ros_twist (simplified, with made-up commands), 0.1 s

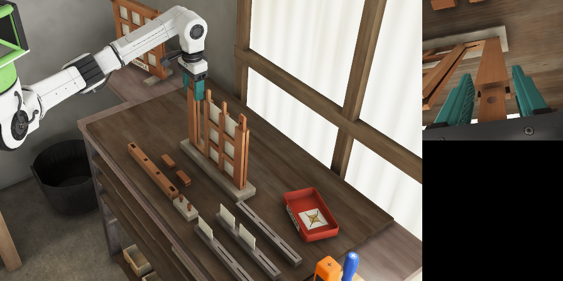R 939 -101 1101, 0 0 -100, 41 91 0, 50. Base. Camera -140 -813 1980, 66 39 -64, 51 -86 0

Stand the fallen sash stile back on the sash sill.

twist: {linear: {x: 0.000, y: 0.000, z: 0.000}, angular: {x: 0.00, y: 0.00, z: 0.00}}
gripper: {position: 0.046}
cmd_vel: {linear: {x: 0.000, y: 0.000}, angular: {z: 0.00}}
